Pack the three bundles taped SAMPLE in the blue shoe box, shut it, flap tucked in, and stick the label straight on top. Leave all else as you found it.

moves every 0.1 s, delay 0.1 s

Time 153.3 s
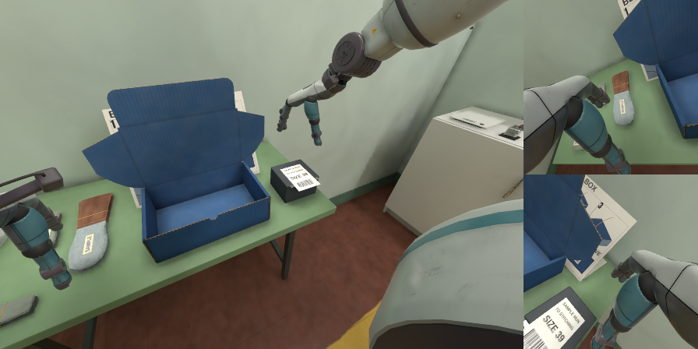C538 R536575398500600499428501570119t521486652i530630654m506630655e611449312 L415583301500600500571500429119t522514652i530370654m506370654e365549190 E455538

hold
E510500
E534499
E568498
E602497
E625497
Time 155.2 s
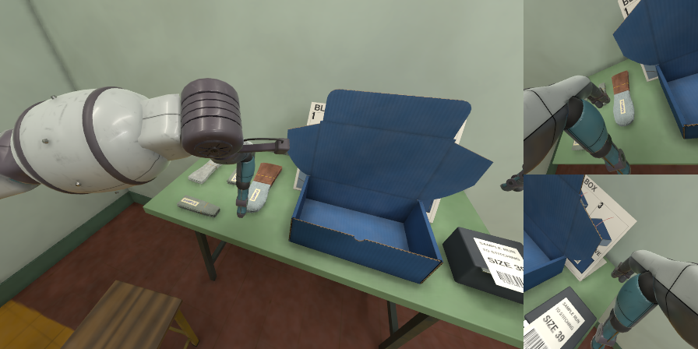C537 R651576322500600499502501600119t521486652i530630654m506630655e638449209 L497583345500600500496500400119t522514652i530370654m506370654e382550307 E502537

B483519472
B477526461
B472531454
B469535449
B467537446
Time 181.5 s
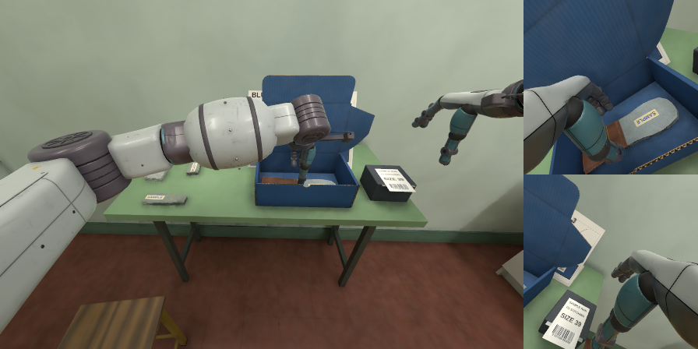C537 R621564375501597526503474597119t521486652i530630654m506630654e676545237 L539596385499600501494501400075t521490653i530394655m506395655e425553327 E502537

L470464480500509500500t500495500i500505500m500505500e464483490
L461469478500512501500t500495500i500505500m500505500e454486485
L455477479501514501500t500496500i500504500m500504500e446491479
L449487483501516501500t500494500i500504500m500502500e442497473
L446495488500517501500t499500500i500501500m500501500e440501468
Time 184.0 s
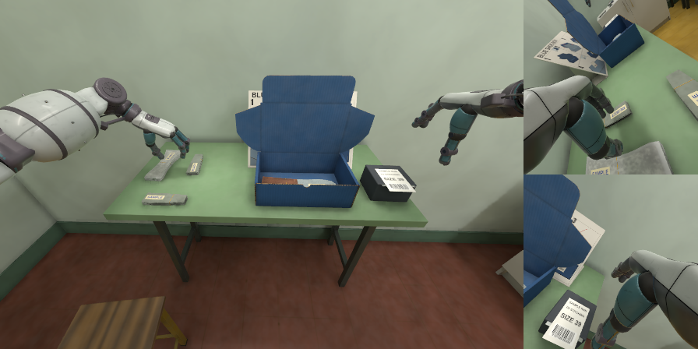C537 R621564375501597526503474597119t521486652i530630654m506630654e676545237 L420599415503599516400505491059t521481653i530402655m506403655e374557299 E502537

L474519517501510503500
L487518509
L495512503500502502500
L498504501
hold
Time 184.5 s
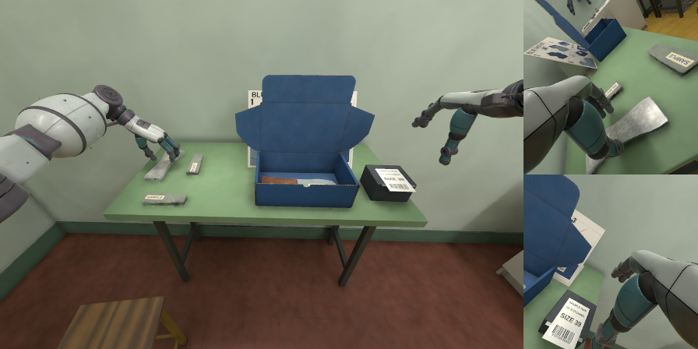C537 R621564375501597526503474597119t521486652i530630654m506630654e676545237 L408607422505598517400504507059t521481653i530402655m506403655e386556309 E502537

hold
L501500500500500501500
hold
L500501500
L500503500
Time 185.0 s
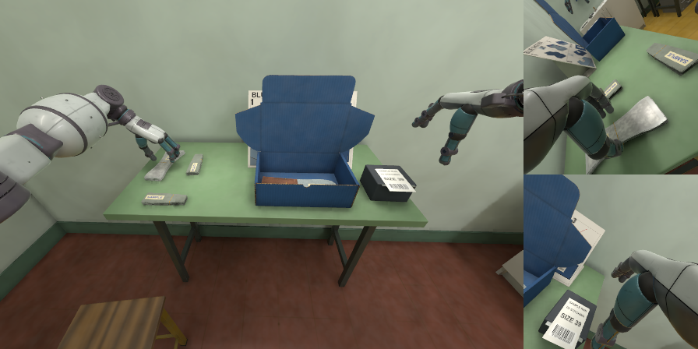C537 R621564375501597526503474597119t521486652i530630654m506630654e676545237 L408607422503599517400502507059t521481653i530402655m506403655e386556309 E502537

L500505500500501500500
L500506500
L499506500500501500500
L499506500500501500500
L499506500500501500500
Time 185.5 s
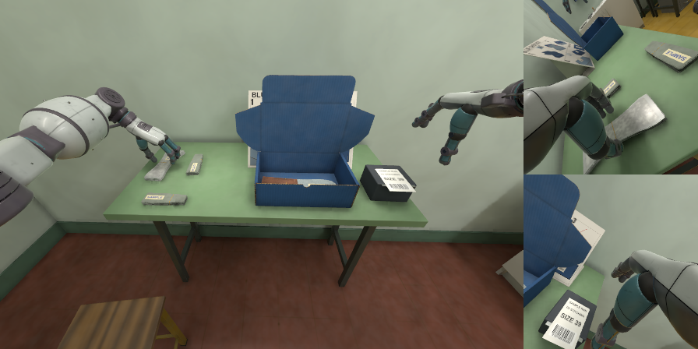C537 R621564375501597526503474597119t521486652i530630654m506630654e676545237 L408610422504599517400502509059t521481653i530402655m506403655e387557310 E502537

L500506500500501500500
L500505500
L500505500
L499505500
L499506500
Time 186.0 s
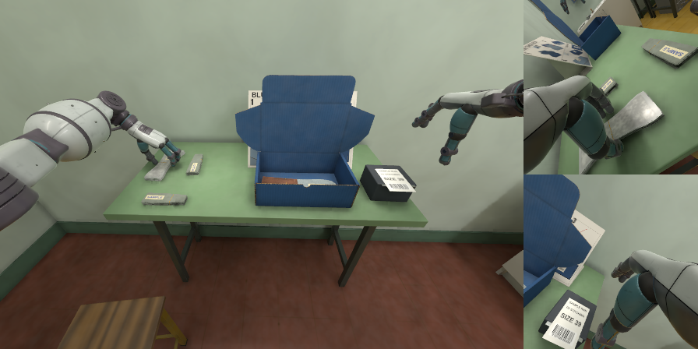C537 R621564375501597526503474597119t521486652i530630654m506630654e676545237 L408613422504598517401502510059t521481653i530402655m506403655e388558310 E502537

L500506500
L500500500
hold
hold
hold
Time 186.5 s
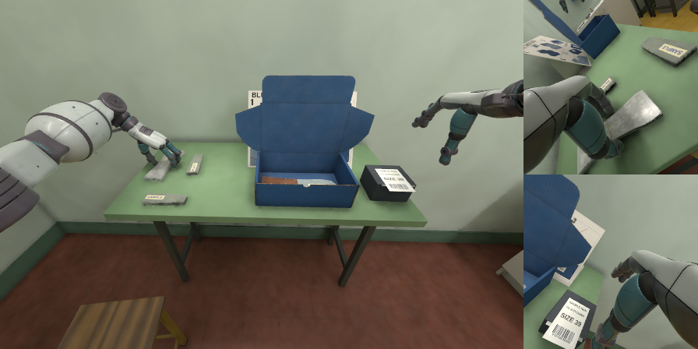C537 R621564375501597526503474597119t521486652i530630654m506630654e676545237 L408613422504598517401502510059t521481653i530402655m506403655e388558310 E502537

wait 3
L500499500t500498500i500502500m500502500
Lt500495500i500505500m500506500
Lt500492500i500508500m500509500
Lt500489500i500510500m500510500
Lt500501500i500505500m500505500
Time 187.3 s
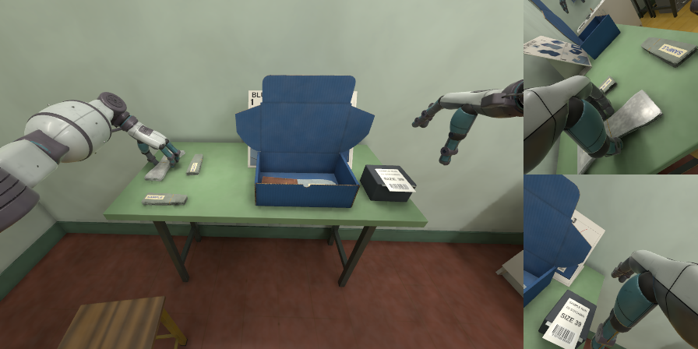C537 R621564375501597526503474597119t521486652i530630654m506630654e676545237 L408613422504598517401502510047t522476653i530408655m506409655e388558310 E502537

Li500505500m500500499
Lt500491498i500505499m500504498
Lt501478496i500511497m500506498
L500499500t502469493i500516496m500510498
L500495500
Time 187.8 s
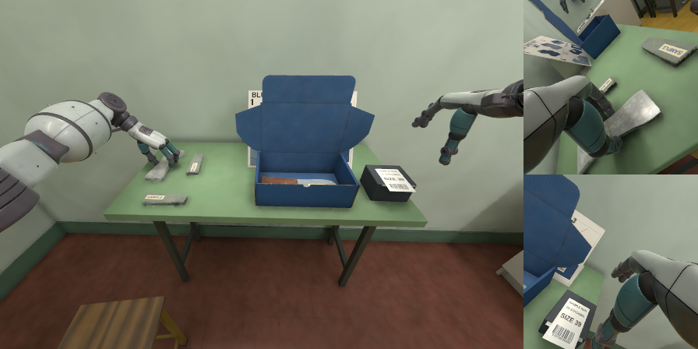C537 R621564375501597526503474597119t521486652i530630654m506630654e676545237 L408613422504598517401502510042t521474653i530413654m506412654e388558310 E502537

L500488500i500518496m500511497
L500478500
L500472500
L501479500t502476494i499515496
Lt502478494i499513496
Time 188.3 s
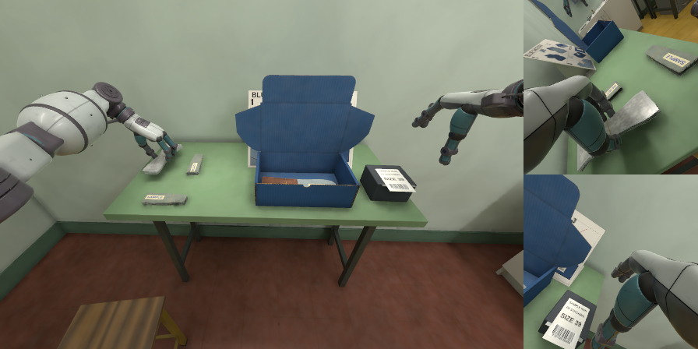C537 R621564375501597526503474597119t521486652i530630654m506630654e676545237 L408604422504598517401502510036t522471653i530415654m506414654e388555310 E502537

Lt502480495m500508497
Lt502481496i500512497m501507498
L501498499t501482496i500511497
L506491496500498500500t501483496
L514483492500495500500i500510498
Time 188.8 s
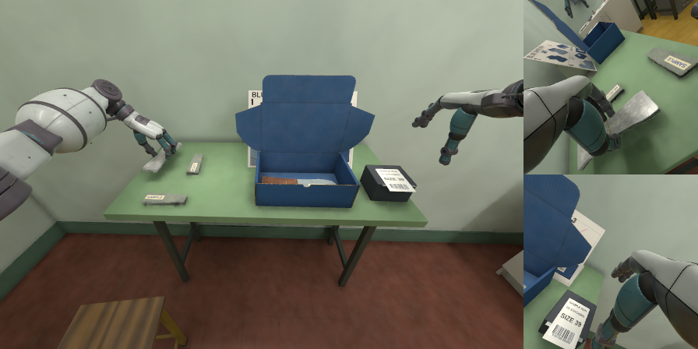C537 R621564375501597526503474597119t521486652i530630654m506630654e676545237 L408603422504599517401502510035t522470653i530415654m506415654e388555310 E502537

L526480484500491500500t501484497m500506498e469501478
L536480478500488500500i500509498e464501471
L543483473500485500500t501485497e465501470
L548485473500484499500t501485497e471501472
L550487473500483499500t501486497i499508498e477498478
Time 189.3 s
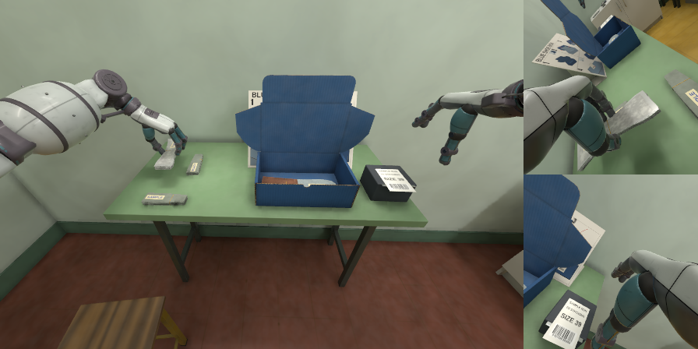C537 R621564375500597526503474597119t521486652i530630654m506630654e676545237 L425594412499599517401501490036t522471653i530415654m506415654e374555299 E502537

L551488475501483498500m500505498
L551488477501483498500t501487497
L551489478500482499500
L553489480500482499500e499491500
L554489481500481499500t501485497m500506498e504489506
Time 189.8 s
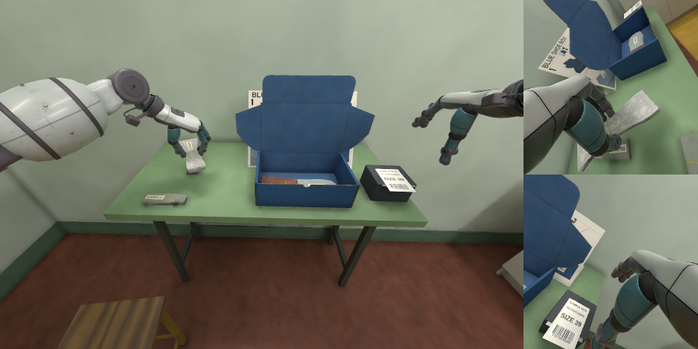C537 R621564375501597526503474597119t521486652i530630654m506630654e676545237 L450588400494599516409501459036t522471653i529415654m506415654e366553292 E502537

L554490482501481499500t501482496i500511497m500508498e508490510
L554492482501481500500
L554492482501481500500
L554493482500481499500
L554494483500481499500e530494526
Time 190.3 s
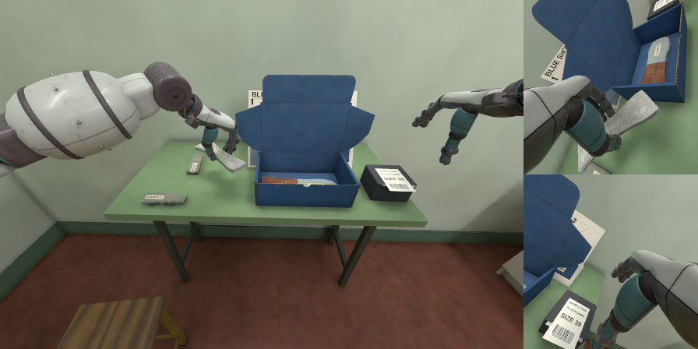C537 R621563375501597526503474597119t521486652i530630654m506630654e676545237 L478583390489598514428502431036t522471653i529415654m506415654e372548298 E502537

L554496484500481500500e536493529
L555497486500481500500e542494531
L556497489501481500500t500483497i500510498e549495533
L555497494501480501500e554494533
L555498498500480501500e561494532
